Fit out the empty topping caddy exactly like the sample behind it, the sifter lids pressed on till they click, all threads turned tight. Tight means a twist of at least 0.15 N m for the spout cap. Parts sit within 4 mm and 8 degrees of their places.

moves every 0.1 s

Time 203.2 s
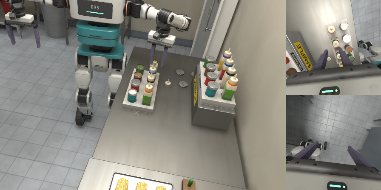C541 R361686543500600500400500503128e315637600 L544679518500600500404500527047e577643578

B500500570
B500500568
B500500562
L500500500 B500500553
B500500542
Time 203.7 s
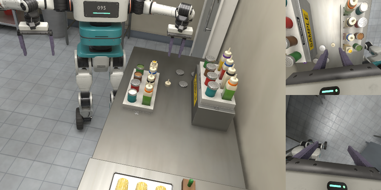C541 R386686524500600500402500479128e327637567 L569679545499600500400499503047e587643611

R499500500 B500500528
L499500499 B500500513
R498500500
L499500499
hold
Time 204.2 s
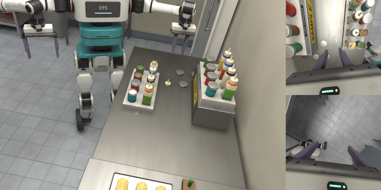C541 R391686521500600500403500474128e330638561 L573679551499600500400499498047e587643617

hold
L505505500500497500528
L512512500499492499500e502498511
L522524501498482499500e504501519
L529535501497471499500e505507522
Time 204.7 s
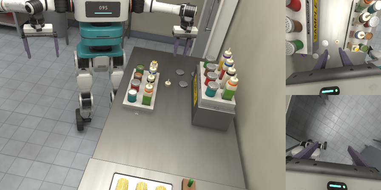C541 R391686521500600500403500474128e330637561 L577682551500600499401500488047e588643622

L531544501496461499500
L529547500495455498500
L525550500495453497500
L520552501496454496500
L514552501497460496500
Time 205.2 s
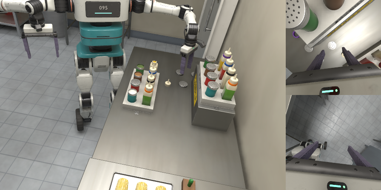C541 R391686521500600500403500474128e330637561 L593711551508600495445500416075e589649630

L509548501498468497500
L504536500499480498500
L501523500499491499500
L500512500499497499500
L500505500
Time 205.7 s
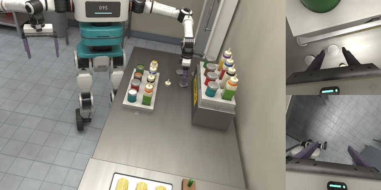C541 R391686521500600500403500474128e330637561 L596728552514599497477500403075e589653629

hold
L500500500
hold
hold
L500511501
L500521502
